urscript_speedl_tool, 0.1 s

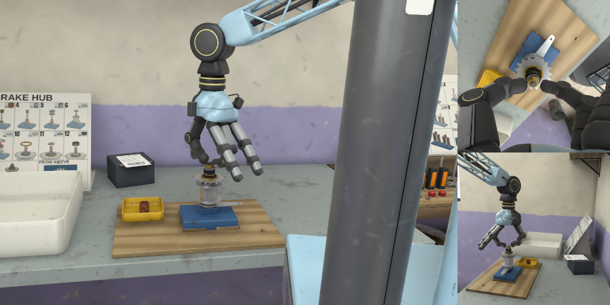R -32 293 927, 0 100 0, 69 0 -72, 20, tips 0 -23 158, 30 125 157, 0 21 160, -30 122 159. Camera 453, 1 27 96, 100 -4 0

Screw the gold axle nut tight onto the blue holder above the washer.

speedl(in_tool([0.000, 0.000, 0.000, 0.00, 0.00, 0.00]), a=5)
rq_move(222)
set_thumb([0.000, 0.000, 0.000])
set_index([0.000, 0.000, 0.000])
set_middle([0.000, 0.000, 0.000])
set_ring([0.000, 0.000, 0.000])
